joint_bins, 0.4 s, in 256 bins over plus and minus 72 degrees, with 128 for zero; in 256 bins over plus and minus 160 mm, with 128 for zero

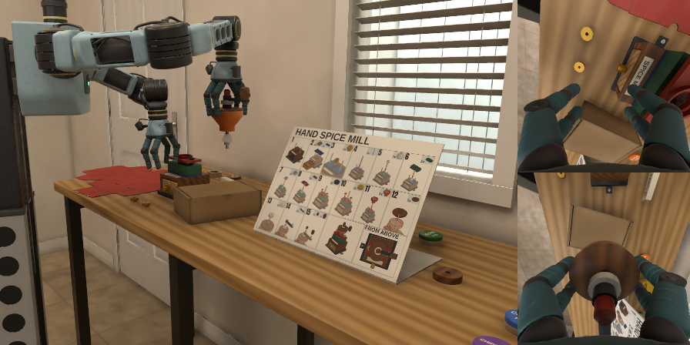R joints 92 40 -80 96 -87 101 -147, 490 -158 301, 0 0 -100, 92 39 0, 76, tips 19 -45 131, 19 47 131, -19 47 131, -19 -45 131. L joints 63 26 -86 121 -117 94 135, 327 17 132, 5 -3 -100, 74 68 1, 63, tips 18 40 131, 19 -40 131, -19 -40 131, -19 40 131. Torso joints 821. Base. Camera 158 -1412 406, 32 92 -21, 95 -32 1

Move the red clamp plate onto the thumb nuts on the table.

128 128 128 128 128 128 128 140 128 128 128 128 128 128 128 128 128 128 128 128 136 142 135 117 141 128 81 145 128 128 128 128 128 128 128 128 128 128 128 128 128 128 128 128
